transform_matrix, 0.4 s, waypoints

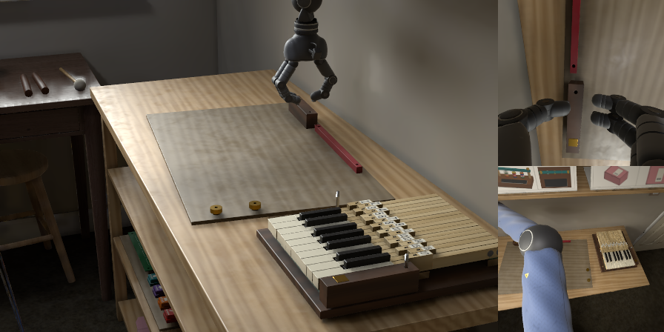R 979 3 74, 0 0 -100, -100 9 1, 32, tips 0 -28 159, 15 26 161, -15 27 160. Base. Camera 174 -1884 714, 30 88 -37, 94 -33 -1
matrix: -0.092 -0.996 -0.005 0.979 -0.996 0.092 0.001 0.003 -0.001 0.005 -1.000 0.074; gripper: 0.032; thumb: 0.000 -0.028 0.159; index: 0.015 0.026 0.161; middle: -0.015 0.027 0.160
base: 0.000 0.000 0.000

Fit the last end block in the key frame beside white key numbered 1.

matrix: -0.095 -0.995 0.004 0.995 -0.995 0.095 0.001 0.057 -0.002 -0.004 -1.000 0.067; index: 0.015 0.026 0.160; middle: -0.015 0.026 0.160
